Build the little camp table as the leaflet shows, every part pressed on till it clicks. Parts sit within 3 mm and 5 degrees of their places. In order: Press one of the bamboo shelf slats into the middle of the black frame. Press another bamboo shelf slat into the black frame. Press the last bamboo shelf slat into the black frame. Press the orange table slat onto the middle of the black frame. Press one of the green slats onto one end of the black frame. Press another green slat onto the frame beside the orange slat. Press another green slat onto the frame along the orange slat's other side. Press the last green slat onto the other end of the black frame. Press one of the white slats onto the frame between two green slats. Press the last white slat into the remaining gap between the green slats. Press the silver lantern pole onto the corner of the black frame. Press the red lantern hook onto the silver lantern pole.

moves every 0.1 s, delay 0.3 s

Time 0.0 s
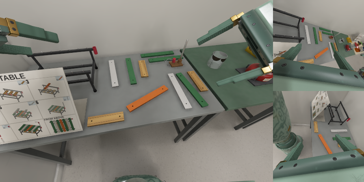C551 R539545309424565508478463590110e619561271 L436538318540558571590461481110e375566268

hold
L501501504500501501500
L502504512501503503500
L504508522503505506500
L505511530504507509500
R500499499 L506513531505509511500e530520519
L506513527506509512500e531521516
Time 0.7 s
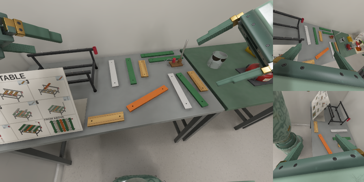C551 R539545309424565508478463590110e619561271 L436540322540558571591464478110e376567270

L506511520507509511500
L505508513507509510500
L503506509507509509500
L502503507506508507500
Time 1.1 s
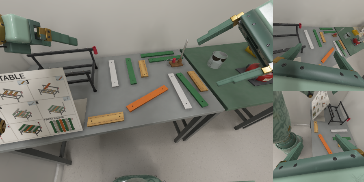C551 R539545309424565508478464591110e619561271 L439545335540560570591482463110e388576277

L501501505505506505500
L501500503504505503500
L501500501502503502500
hold
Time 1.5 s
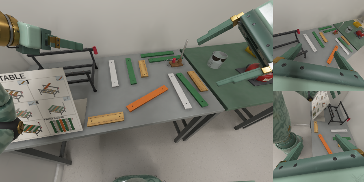C551 R539545309424565508478464590110e619561271 L440548339542557570586498450110e397582279

hold
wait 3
L499499499
hold
L500499499
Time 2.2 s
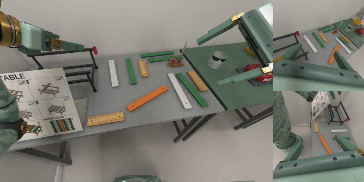C551 R539545309424565508478464590110e619561271 L441548340543557570585500447110e398583280

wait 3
R499499499500499501500
R498498499501498503500
R496496499501497506500e502503496
R494494498502496508500e503502494
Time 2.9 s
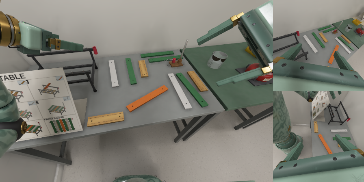C551 R539545309424565508478464590110e619561271 L440548340543557570585500447110e398582280

R493492498503495511500e503505492
R492488498503494515500e503507491
R492484500503495519500e503508489
R493480503503497522500e503508488
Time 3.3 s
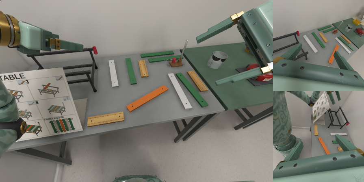C551 R538543308419558505477460589110e620562270 L440548340543557570585500447110e397582280

R496475506503499525500e504508486
R501472510502502527500e504508485
R507469517501506529500e504508483
R515469525500511530500e504508482
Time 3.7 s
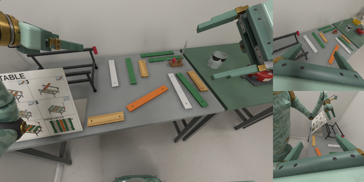C551 R534536309406534502484450585110e621565265 L440548340543557570585500447110e397582280

R525472534498516530500e504507481
R535478543494521529500e505506480
R545488551491526527500e505505480
R554501555488530524500e504504479 Le504502501
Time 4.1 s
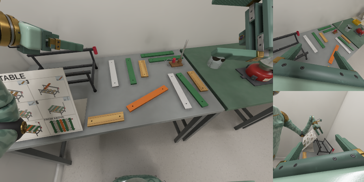C551 R537524316401491511514447584110e623568258 L440548340543557570585500447110e398583280

R561517557483533520500e504502479
R566535555479534515500e504500481
R567552547475533510500
R566566537471531505500
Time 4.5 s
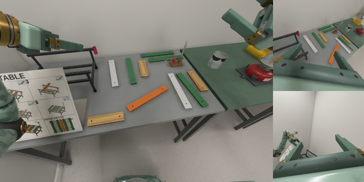C551 R556519338423459549562472574110e625570250 L440548340543557570585500447110e398583280

R564576525469529502500e504496483
R558582512468526499500e503498484
R550586499466521497500e503496487
R542582487466516496500e503494488
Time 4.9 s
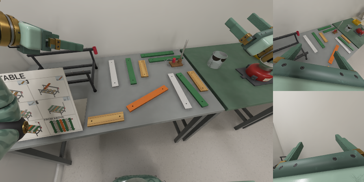C551 R586541358464477590592505538110e627568241 L440548340543557570585500447110e399583280

R535577476466512495500e503493489
R528569470468509495500e503494491
R521561467471507496500e503493493
R515549467475504497500e502494495
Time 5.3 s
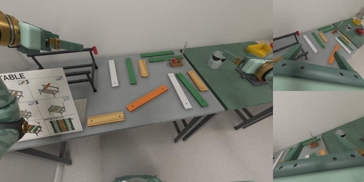C551 R609577358495525597599511502110e628567235 L440548340543557570585500447110e398583280

R511539469478502497500e502494496
R508530473482500498500e502494498
R505522479486500499500e501497499
R503513486491500499500
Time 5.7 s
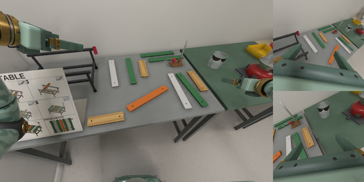C551 R619604344507563577599503489110e629565231 L440548340543557570585500447110e398583280

R501506493
R500501498499500500500
hold
R500499500
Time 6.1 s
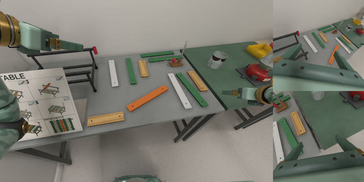C551 R621615334509578562599498489110e630563230 L440548340543557570585500447110e398583280

hold
B500500504
B501500518
B502500535
B503499544
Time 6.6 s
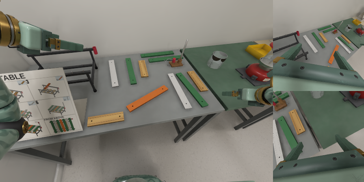C551 R621615334509578561599498489110e630563230 L440548340543557570585500447110e398583280

B503499541
B502500528
hold
hold
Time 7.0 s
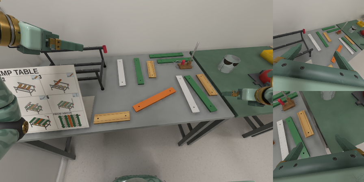C551 R621615334509578561599498489110e630563230 L440548340543557570585500448110e399583280

hold
hold
hold
hold
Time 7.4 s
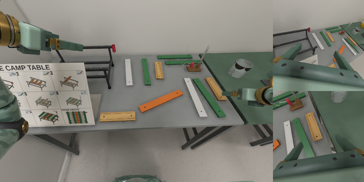C551 R621615334509578561599498488110e630563230 L440548340543557570585500447110e399583280

hold
R499500508499500500464
R498500517498499500500
R499500524497498501500e499499527
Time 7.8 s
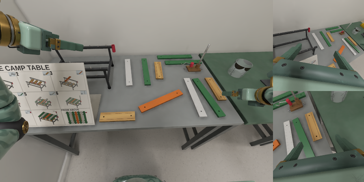C551 R621615334509578561599498489110e630563230 L440548340543557570585500447110e398583280

R500500529497498501500e491519529
R498500535496496501500e484529536
R496501540494494501500e478528545
R496502537492493501500e476520548
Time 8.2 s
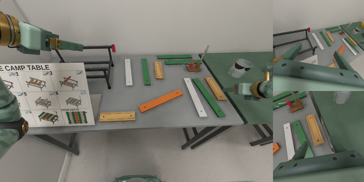C551 R621615342507581559600498490074e630561238 L440548340543557570585500448110e398583280

R497503528490493500500
R497505518489495500500
R498506511490497501500
R499508506493499500500
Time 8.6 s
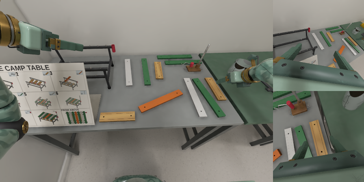C551 R619617358501587549600499500074e621572256 L440548340543557570585500448110e398583280

R500509503496500500500
R500508501498500500500
R500506500
hold
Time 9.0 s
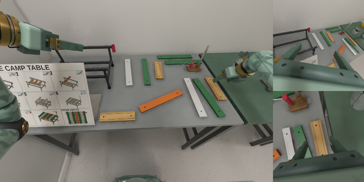C551 R618621363498593537600500504074e614573270 L440548340543557570585500448110e399583280

R500501499
hold
hold
hold
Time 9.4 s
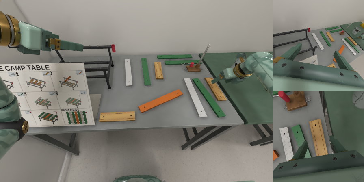C551 R618623363498593536600500504074e613574272 L440548340543557570585500447110e398583280

hold
hold
R500498499
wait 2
R500501499
R499508499
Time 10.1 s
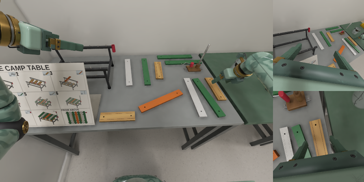C551 R618623363498593536600500504074e613574271 L440548340543557570585500447110e399583280

R498515498
R499518498
R499518498
R499516499
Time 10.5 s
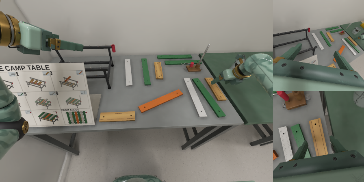C551 R618625363498593536600500504074e613574271 L440548340543557570585500447110e399583280

R500513499
R500509500
R500506500
hold
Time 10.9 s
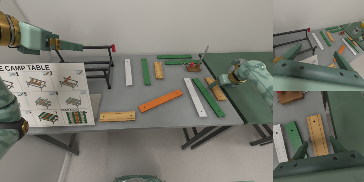C551 R618633362498593536600500504074e611577271 L440548340543557570585500447110e398583280

R500500499
R500499499500500500460
R500499499500500500460
R500499500500500500460
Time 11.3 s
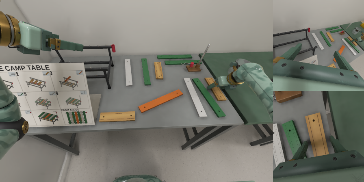C551 R618635362498593536600500504074e610578271 L440548340543557570585500447110e399583280

R500499500500500500490
R500499500500500500490
R500499499500500500490
hold
hold
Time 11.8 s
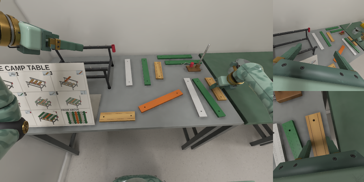C551 R618635362498593536600500504049e610578271 L440548340543557570585500447110e398583280

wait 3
R500492500
R498484500
R491483499
R483484498
R472485498500501500500
R462486498500502500500
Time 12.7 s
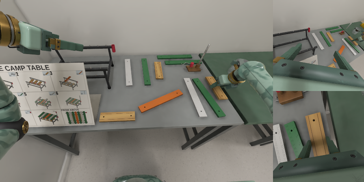C551 R618632362498593536600500504049e611577271 L440548340543557570585500447110e398583280

R456488498499502500500
R454489499499503500500
R453492499500504500500
R453494499500504501500
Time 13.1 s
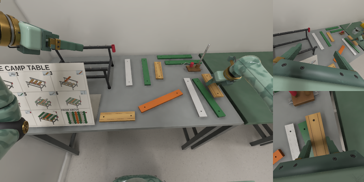C551 R606625362499593536600500503049e612577270 L440548340543557570585500447110e398583280

R453496499500504501500
R456498500500504500500e479510513
R461499500
R467499500500501500500
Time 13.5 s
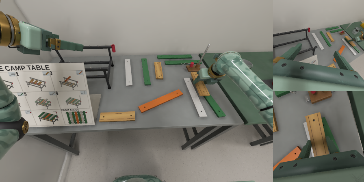C551 R585622362501593536600500497049e607579274 L440548340543557570585500447110e398583280

R475499500
R483499500
R491500499
hold
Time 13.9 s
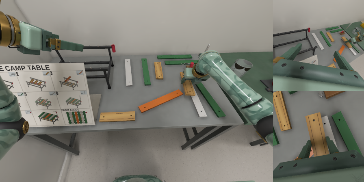C551 R566621362503593536600500493049e598583280 L440548340543557570585500447110e399583280

hold
hold
hold
B503501502
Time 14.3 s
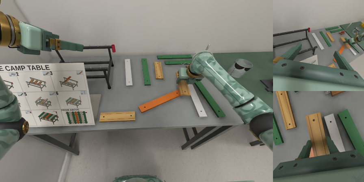C551 R563622362503593536600500493049e597583280 L440548340543557570585500447110e399583280

B506503506
B509505508
B512506510
B514507513
R500499500 B516508515
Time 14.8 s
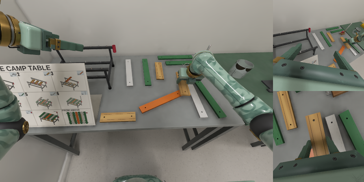C551 R563622362503593536600500493049e596584281 L440548340543557570585500447110e398583280

B519510517
B521511519
B522511520
B524512521
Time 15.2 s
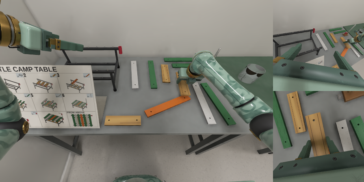C551 R563622362503593536600500493049e596583280 L440548340543557570585500447110e398583280

B525513522
B524513522
B525513523
B525513522
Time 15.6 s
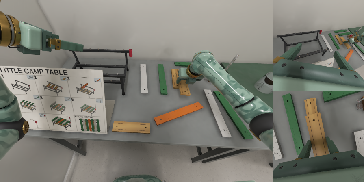C551 R563621362503593536600500493049e596583281 L440548340543557570585500447110e398583280

B524512521
B523512521
B521511520
B519510518
